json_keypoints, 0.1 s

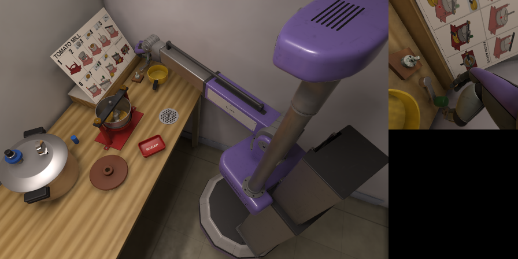R 929 160 84, 28 -38 -88, 80 60 0, 45, tips 14 18 121, 24 78 123, 6 78 123, -8 31 78, -18 32 70. Base. Camera -187 559 1069, 45 -31 -84, -55 -84 2
{"arm": {"points": [894.9, 205.1, 189.7, 902.8, 140.4, 83.7, 955.1, 179.6, 83.9], "thumb": [14.4, 17.6, 121.3], "index": [23.6, 77.8, 122.7], "middle": [6.4, 78.1, 122.6], "ring": [-8.5, 31.2, 78.5], "little": [-18.3, 32.5, 70.4]}, "base": [0.0, 0.0, 0.000]}

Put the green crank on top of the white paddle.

{"arm": {"points": [895.7, 201.9, 182.3, 902.9, 137.0, 76.5, 955.6, 175.8, 76.5], "thumb": [14.6, 17.8, 121.4], "index": [23.6, 77.9, 122.7], "ring": [-8.6, 31.0, 77.9], "little": [-18.0, 32.9, 70.9]}, "base": [-0.1, 0.0, 0.000]}
